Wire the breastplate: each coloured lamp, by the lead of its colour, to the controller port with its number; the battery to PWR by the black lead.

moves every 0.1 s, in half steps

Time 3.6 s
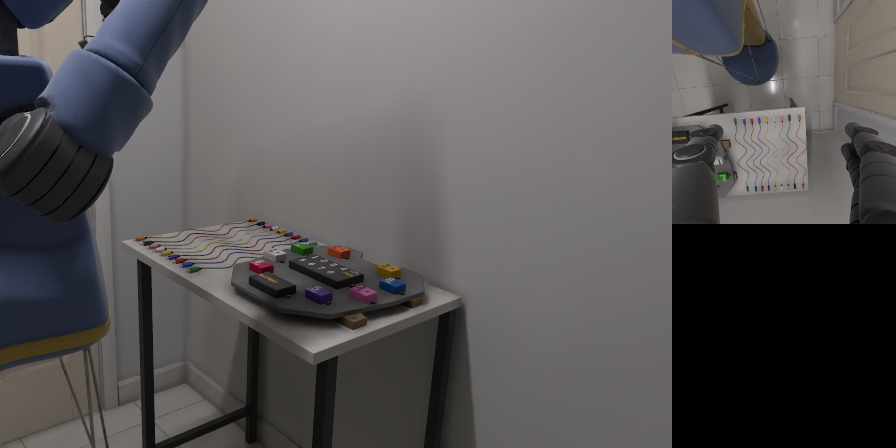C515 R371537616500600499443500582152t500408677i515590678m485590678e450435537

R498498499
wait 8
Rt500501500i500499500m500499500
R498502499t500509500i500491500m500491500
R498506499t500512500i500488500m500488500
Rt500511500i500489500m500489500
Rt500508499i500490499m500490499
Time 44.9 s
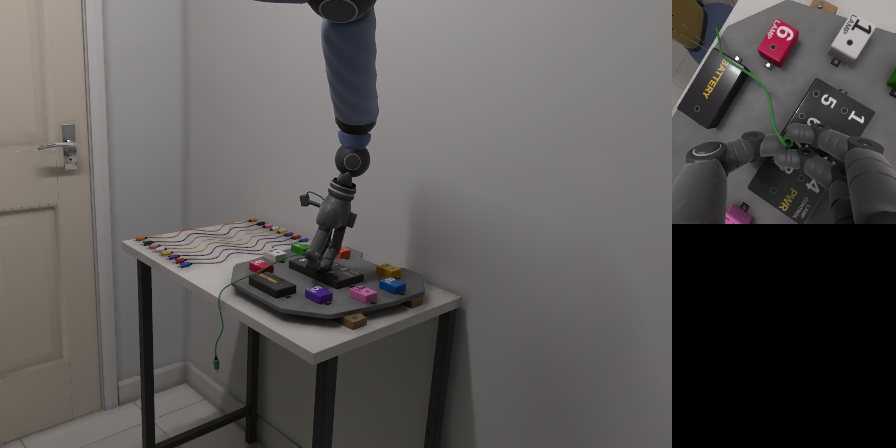C515 R496615569474597500531509595000t500490657i515512660m485499656e499470479

Rt500498500i500501500m500501500
Rt500497500i500502500m500503500
Rt500497499i500503499m500504499
Rt500494500i500506499m500513501
Rt500493500i500507499m500514503
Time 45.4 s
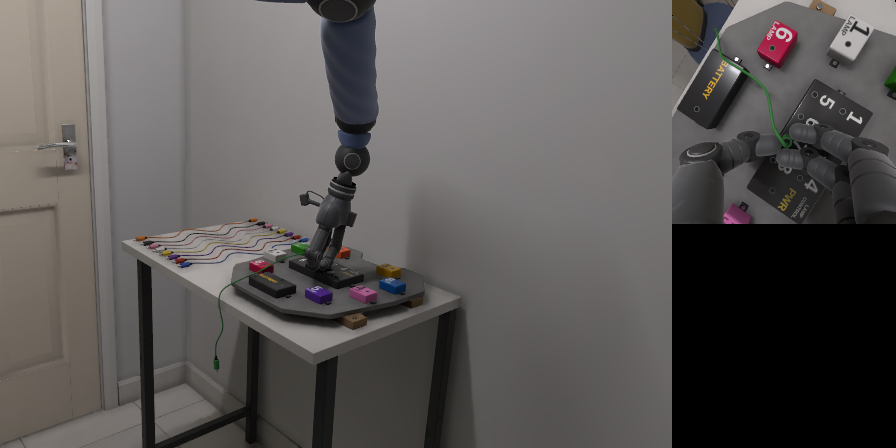C515 R496615570474597500531508595003t500485658i515516660m485504656e499470479

Rt500496501i500503500
Ri500499500m500507503
Rm500506503
Rm500506503
Ri500499500m500506503
Rm500506503
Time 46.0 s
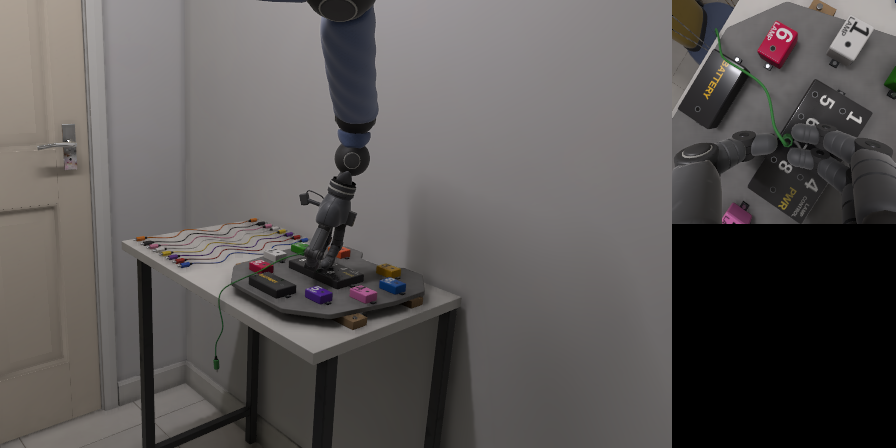C515 R496614570475597500531508595013t500481659i515518660m485516658e499470479

Rm500506504
Rm500506504
R498488499m500506504
R498470499e502484506
R502438499m500502501
R506402500m500498499
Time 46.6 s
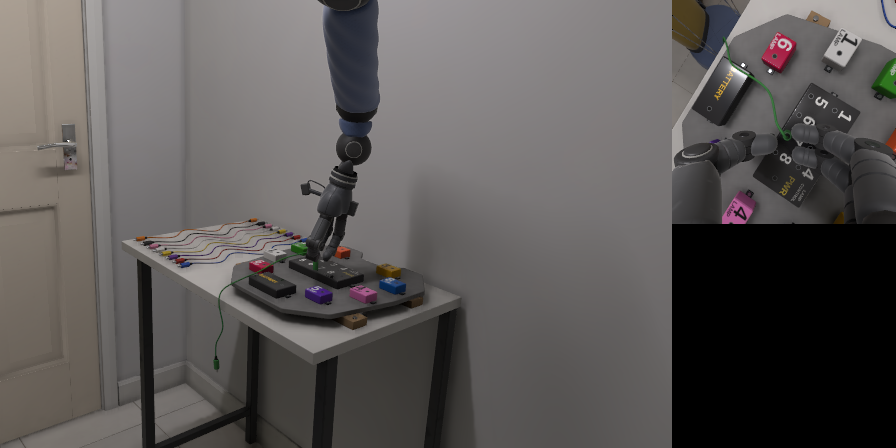C515 R497606570475597500531508595016t500481659i515518660m485521662e499466478

R494388493503488497500m500497498
R468400480509466494500m500497498
R441426466513444488500m500498499
R425454460517432485500e505472447
R421480459516428483500e503478458
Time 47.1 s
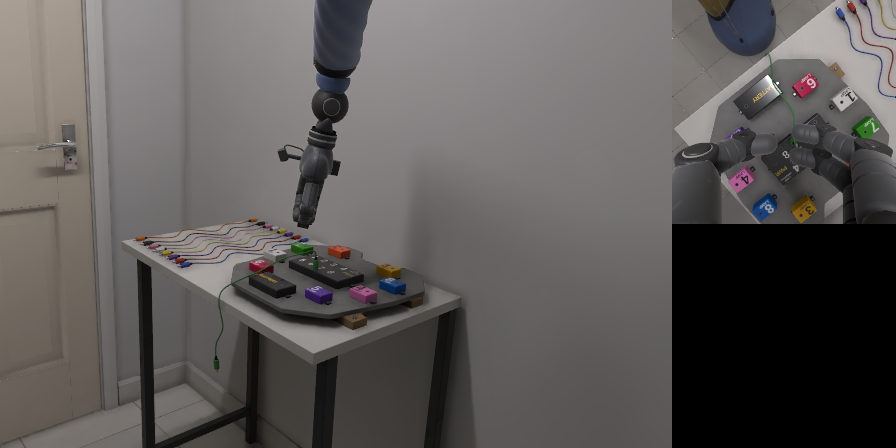C515 R486587563484599502491496599014t500481659i515518660m485518660e501456463

R421496461514426482500e502492468
R423504460509422481500e498500478
R425508460509422481500e500502484
R428510461507422480500
R430510462505422480500
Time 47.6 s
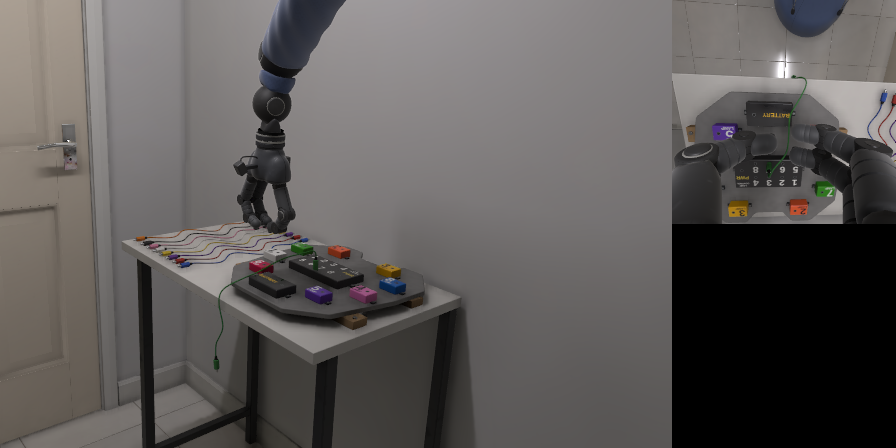C515 R467589553500600506428496569014t500481659i515518660m485518660e501454457

R430514462503422479500
R430514462500422477500e502506514
R430518462498420476500
R431520464493420475500
R433528464491422475500e496516555
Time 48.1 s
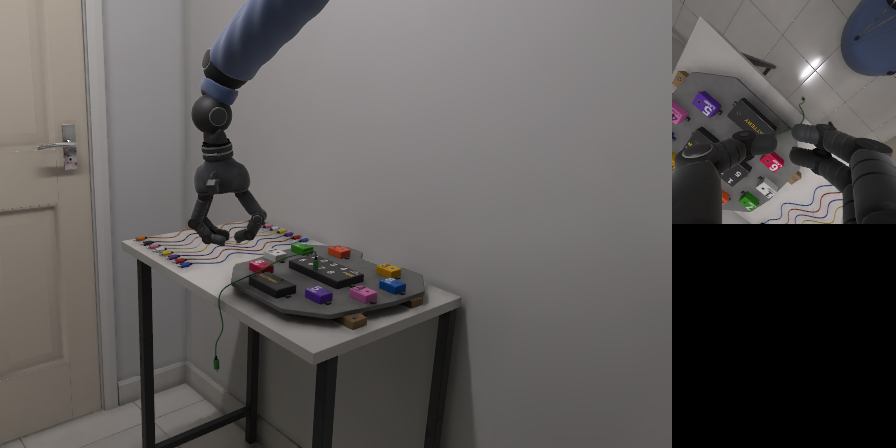C515 R450594544516598509401515504014t500481659i515518660m485518660e501457463

R438536469490424476500
R446550469487424474500
R453560471485424473500
R463568477483424474500e482548588
R475574484480426472500
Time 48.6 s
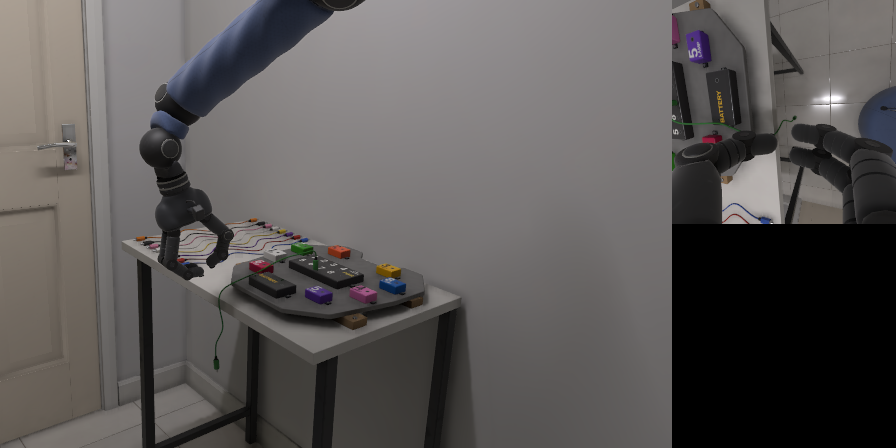C515 R439610537530594513428531439014t500481659i515518660m485518660e498466486

R483582490478428473500
R487586491476430473500e465562586
R494592493476434471500
R497596495476436471500
R497606495480450478500e453574566
